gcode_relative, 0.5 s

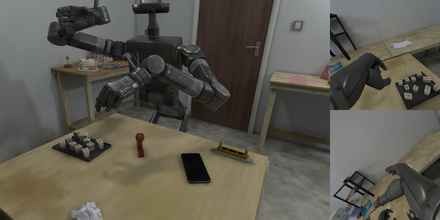R 512 -100 486, 72 68 -13, 69 -72 3, 96, tips 15 -12 123, 21 106 124, 4 106 125, -13 107 122, -28 104 102. L 632 72 189, 20 -47 -86, -95 11 -29, 15, tips 15 -26 124, 15 -68 125, 6 -44 74, -10 -40 66, -21 -39 59. Camera 1159 486 439, -87 -32 -36, -36 93 3

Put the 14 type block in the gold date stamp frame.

T1 G91 G1 X0.1 Y-0.4 Z-0.1
T2 G91 G1 X32.8 Y-32.9 Z-80.5 A8.2 B10.2 C-15.0 S14.9
